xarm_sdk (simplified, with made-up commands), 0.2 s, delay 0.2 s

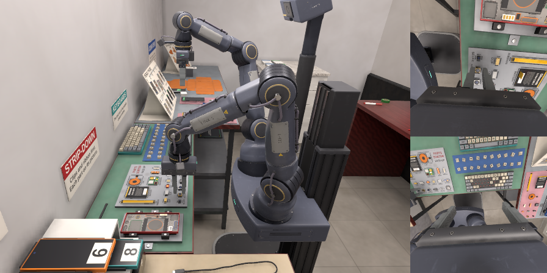R 395 -206 325, 0 0 -100, 0 -100 0, 110. L 395 166 39, 0 0 -100, 100 -1 0, 17. Base. Camera 355 907 604, -5 -90 -44, -100 4 3
right.set_servo_cartesian([394.9, -206.4, 324.6, -180.0, 0.1, -0.1])
right.set_gripper_position(850)
left.set_servo_cartesian([394.6, 165.9, 39.2, 179.8, 0.2, 89.6])
left.set_gripper_position(132)
base.move(0.0, 0.0, 0.0)

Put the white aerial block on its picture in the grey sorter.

right.set_servo_cartesian([395.1, -206.2, 324.6, -180.0, 0.0, -0.1])
left.set_servo_cartesian([417.3, 225.3, 56.5, 179.8, 0.2, 89.6])
left.set_gripper_position(209)
base.move(-0.1, 0.1, 0.0)
